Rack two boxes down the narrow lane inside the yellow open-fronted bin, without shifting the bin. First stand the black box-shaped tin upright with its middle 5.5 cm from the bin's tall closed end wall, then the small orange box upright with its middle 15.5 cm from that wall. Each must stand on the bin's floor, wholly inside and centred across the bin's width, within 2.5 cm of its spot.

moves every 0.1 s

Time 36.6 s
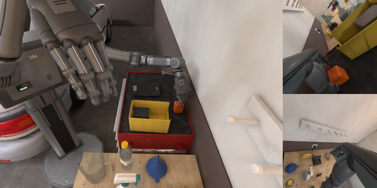C542 R472550318500600500568500427114t518487647i525624648m505625649r485625645l467623622e396558338 L564677430517599501494500600048t518489648i518399649m508448589r488452578l475454571e490638504

L498521500
L498512500
L498505501501500499500
hold
L498498500t500498500i500502500
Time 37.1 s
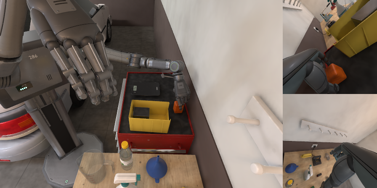C542 R472550318500600500568500427114t518487647i525624648m505625649r485625645l467623622e396558338 L564681431518598501494500600048t518489648i518399649m508448589r488452578l475454571e489641504

Lt500495500i500505500
Lt500495500
Lt500495500i500505500
Lt500496500i500505500
Lt500496500i500505500
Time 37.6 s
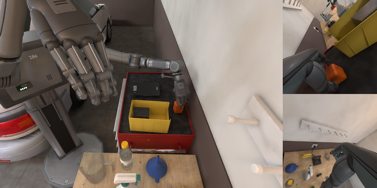C542 R472550318500600500568500427114t518487647i525624648m505625649r485625645l467623622e396558338 L564681430518598501494500600037t518482648i518407649m508448589r488452578l475454571e489641504

Lt500496500i500505500
Lt500496500i500505500
Lt500496500i500505500
Lt500496500i500505500
Lt500501500i500501500
Lt500494499i500506499m500500499r500500499l500500499
Lt501488498i501512498m500500496r500500496l501500497
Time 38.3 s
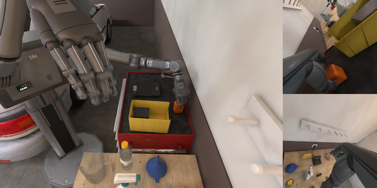C542 R472550318500600500568500427114t518487647i525624648m505625649r485625645l467623622e396558338 L564681430518598501494500600029t518478648i518413649m508448588r488452578l474454571e489641504

Lt502483497i502516497
Lt501484497m500500496r500500496l501499497
Lt501482497i502517496m500500496r500500497l501499497
Lt501483497m500500496r500500497l501499497
Lm500500496r500499497l500500497
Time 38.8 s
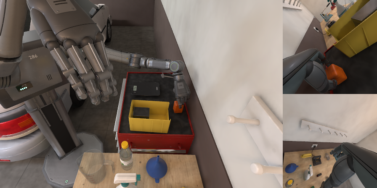C542 R472550318500600500568500427114t518487647i525624648m505625649r485625645l467623622e396558338 L564681431518598501494500600028t518477648i518415649m508448580r488452572l475453565e489641504

Lm500500496r500499497l500500497
hold
L498497500m500500497r500499497l500499497
L498489500
L498477500m500499498r499499498
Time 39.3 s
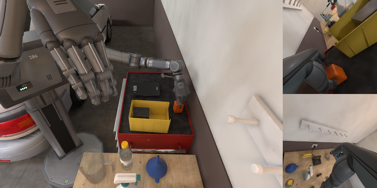C542 R472550318500600500568500427114t518487647i525624648m505625649r485625645l467623622e396558338 L564680430518598501494500600028t518477648i518415649m508448576r489451568l474452561e489641504

L496459499500501500500r499498499l500499499
L493445498500502500500
L488437494500504500500
L481435489500506500500
L472439483500507500500
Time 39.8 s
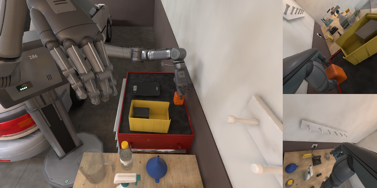C542 R472550318500600500568500427114t518487647i525624648m505625649r485625645l467623622e396558338 L560657428518598500499500600028t518477648i518415649m508447575r488449567l474451561e493631505

L464445477500506501500
L456456472500505501500
L451465468500505501500
L446478465500504500500
L444488463499504500500
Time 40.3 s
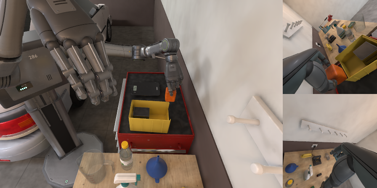C542 R472550318500600500568500427114t518487647i525624648m505625649r485625645l467623622e396558338 L540641415518598499507499600028t518477648i518415649m508447575r488449567l474451561e495626503

L447499465
L453506470499502501500
L466510478
L477512486
L488508493
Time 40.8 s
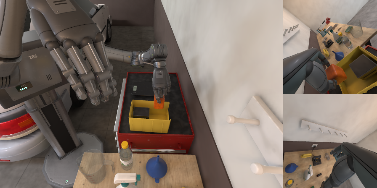C542 R472550318500600500568500427114t518487647i525624648m505625649r485625645l467623622e396558338 L525644404518598498509500600028t518477648i518415649m508447575r488449567l474451561e494635496

L494504498
hold
hold
hold
L498507499
L498516499
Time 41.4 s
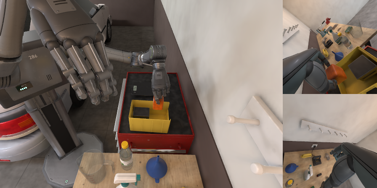C542 R472550318500600500568500427114t518487647i525624648m505625649r485625645l467623622e396558338 L524646404517598498509500600028t518477648i518415649m508447575r488449567l474451561e493636496

L498529500
L499537501
L499543501
L498544500
L498541500
